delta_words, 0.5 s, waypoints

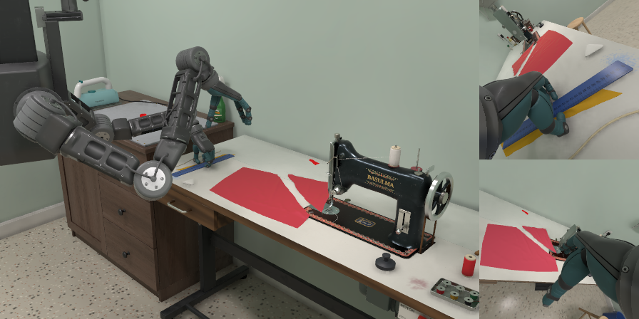R -39 474 1469, 0 100 0, 93 0 36, 96, tips 15 -12 123, 21 106 124, 4 106 125, -12 107 122. L -151 805 1909, 0 100 1, -69 -1 73, 18, tips 17 -23 107, 17 -69 107, 6 -43 74, -10 -40 66. Base. Camera 801, 0 38 93, 100 0 0

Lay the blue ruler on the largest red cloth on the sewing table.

R left 1t500500500i500500500m500500500r500500500 L left 5 down 2 away 3 tipaway 0 close 15t500497499i501505499m500500497r500500497 B500499500
